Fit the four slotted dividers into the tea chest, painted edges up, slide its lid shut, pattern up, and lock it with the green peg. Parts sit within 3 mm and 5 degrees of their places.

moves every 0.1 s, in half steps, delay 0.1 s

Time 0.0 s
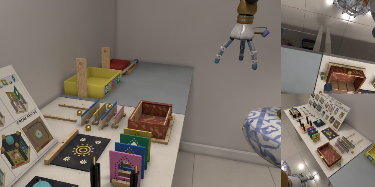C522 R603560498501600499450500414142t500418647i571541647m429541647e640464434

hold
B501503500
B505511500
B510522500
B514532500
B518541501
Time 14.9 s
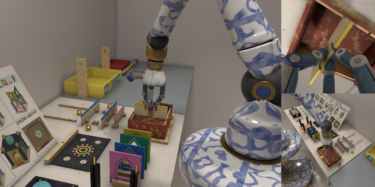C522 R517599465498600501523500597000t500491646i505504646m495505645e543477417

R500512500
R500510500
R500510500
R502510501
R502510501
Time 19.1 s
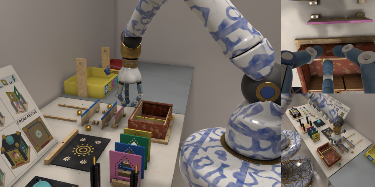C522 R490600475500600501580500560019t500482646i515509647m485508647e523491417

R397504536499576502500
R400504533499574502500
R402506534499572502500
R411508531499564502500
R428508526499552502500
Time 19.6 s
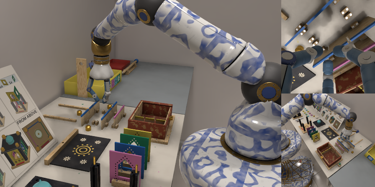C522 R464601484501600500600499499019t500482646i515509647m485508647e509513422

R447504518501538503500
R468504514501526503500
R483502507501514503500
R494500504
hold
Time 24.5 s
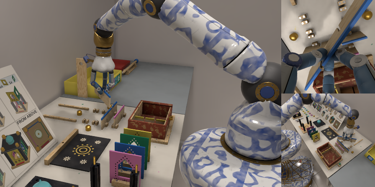C522 R471593485498600501581501559000t500491645i505504645m495504645e517501422

R549498492501424498500
R549498493501426498500
R547500493500426500500
R549502493500424500500
R549502492500424500500
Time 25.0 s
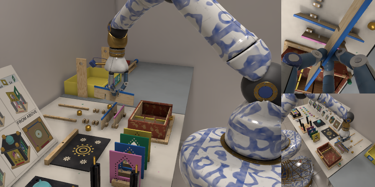C522 R484594482498600500524501597000t500491645i505504645m495504645e527491424

R549502492500424500500
R547502493500426500500
R547504493498426499500
R549504492498426499500
R549506493500426500500
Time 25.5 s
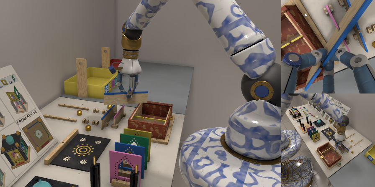C522 R497595480498600498457501590000t500491645i505504645m495504645e537485427

R549506493500424500500
R549506492498424499500
R545506492498430499500
R541504493500436500500
R532504494500450500500
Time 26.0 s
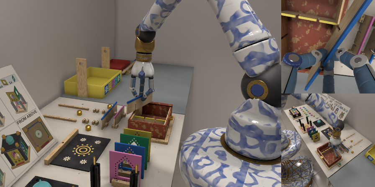C522 R509596478499600496410501544000t500491645i505504645m495504645e546481429

R522502497501466498500
R511500499499482497500
hold
hold
R501502498500500500500
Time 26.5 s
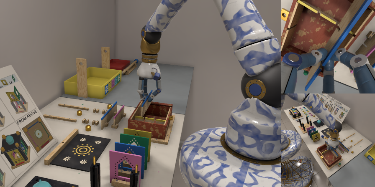C522 R513597477500600496403501523000t500491645i505504645m495504645e548480430

R503504499
R503508499499498502500
R500510500
R500510500
R500510500
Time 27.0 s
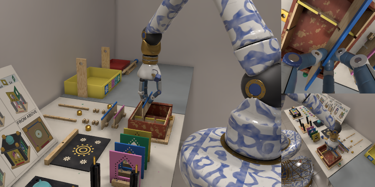C522 R514599477500600495402501522000t500491645i505504645m495504645e548481431

R500510500
R499510502
R501508503
R501508503
R500510500
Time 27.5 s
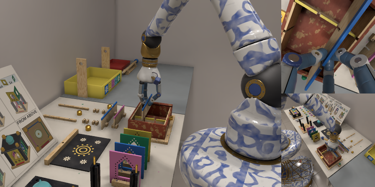C522 R514601477500600495402501522000t500491645i505504645m495504645e547482432

R498510499
R501512498502500501500
R501510498504500499500
R501510498
R499510497503500499500
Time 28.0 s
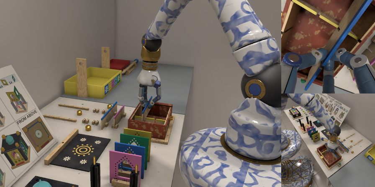C522 R514604477500600497402500522000t500491645i505504645m495504645e546483432

R500512500
R500512500
R500510500
R500510500
R500510500
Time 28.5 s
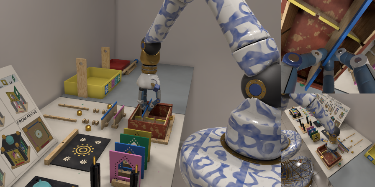C522 R514607477500600498402501522000t500491645i505504645m495504645e544484433

R500510500
R500510500
R500512500
R500512500
R500510500
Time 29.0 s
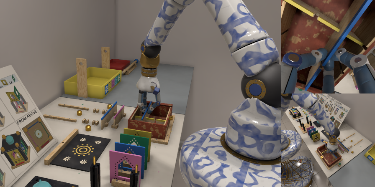C522 R514610477500600498402501522000t500491645i505504645m495504645e543486435

R500510500
R500510500
R500510500
R500510500
R500510500
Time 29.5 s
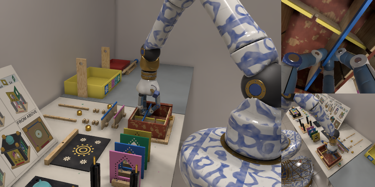C522 R514613477500600498402501522000t500491645i505504645m495504645e542488436

R500506500
hold
hold
Rt500517490i480488484m520488484
R500498500t500500499i499500500m501500500
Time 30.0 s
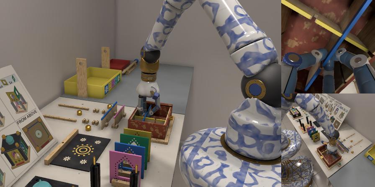C522 R514614477500600498402501522000t500491645i505504645m495504645e542488436

Rt500499500i501500500m499500500
Rt500499500i501500500m499500500
Rt500499499i501500499m499500499
R500496500t500498499i502501499m498501499
R500488500t500497499i502501499m498501499
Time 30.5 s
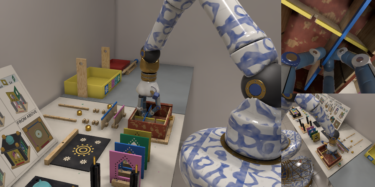C522 R513614477500600498402501522005t500487646i507506646m493506645e542488436

R500474500
R498450499t500496501i506503501m494503501
R487434502t500498501i506503501
R447444513502500501500i506502501m494502501
R404468526t500499501m497501501
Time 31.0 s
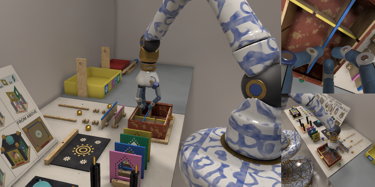C522 R509601478500600499402500522017t500483646i514509646m487508646e544483431

R380490531
R377502532
R394508525502500501500m499500500
R413508521
R442506514
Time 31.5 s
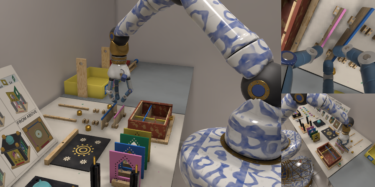C522 R480601486501600499402501522020t500482647i515509646m485509646e529498436

R465506509
R484502505
hold
R500500500
hold
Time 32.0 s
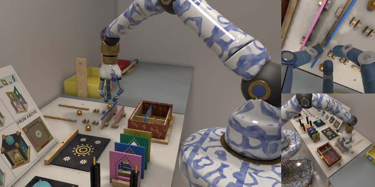C522 R476602487500600499402500522020t500482647i515509646m484509646e527501437

R500502500502500501500
R500508500
R501516498
R501530498
R499542497
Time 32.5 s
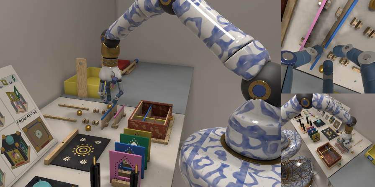C522 R476606487500600500402500522020t500482647i515509646m484509646e526503437

R499544497
R499540497
R501528498
R500520500
R500510500
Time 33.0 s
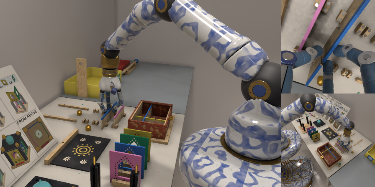C522 R475615486500600500402500522020t500482647i515509646m484509646e524507439

hold
hold
Rt500503500i498499500m502499500
Rt500506500i496498500m504498500
hold
Rt500506500i496498500m504498500
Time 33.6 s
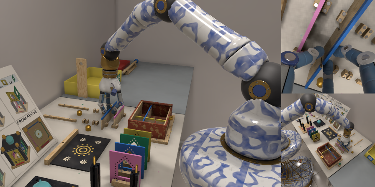C522 R475615486500600500402500522013t500487647i513507647m487507646e524507439

Rt500506500i496498500m504498500
Rt500506500i496497500m504498500
Rt500500499i495497500m500499500
Ri495496500m499500500
Ri494495499
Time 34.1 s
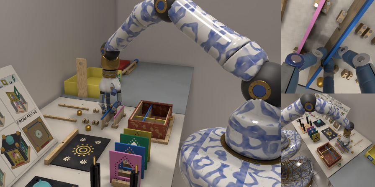C522 R475615486500600500402500522007t500488647i508506648m489507647e524507439

Rt500510496i491494494m509494495
Rt500523487i478486481m524486482
Rt500533478i467479465m535479468
Rt500534475i466477461m534479465
Ri467478463m534479466
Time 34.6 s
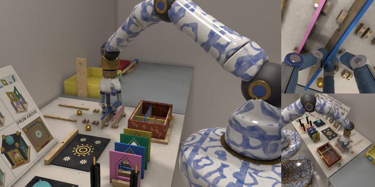C522 R475615486500600500402500522000t500492646i504505645m494505644e524507439

Rt500532476m533479466
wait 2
R500490500
R500478500
R500456500
R502438501
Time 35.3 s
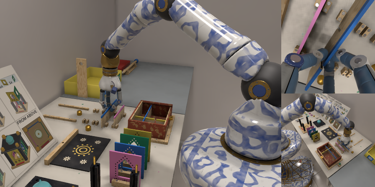C522 R475610486500600500402500522000t500492646i504505645m494505644e525505438

R511420498
R527414495
R564434486498500499500
R599466477496500501500
R617488473
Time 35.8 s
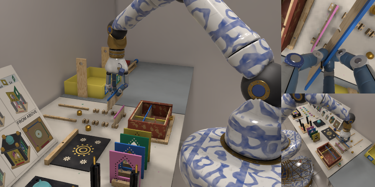C522 R488594484499600500402499522000t500492646i504505645m494505644e536489433

R620500471496498499500
R617508473494498498500
R610512474
R594512479496500499500
R574510483
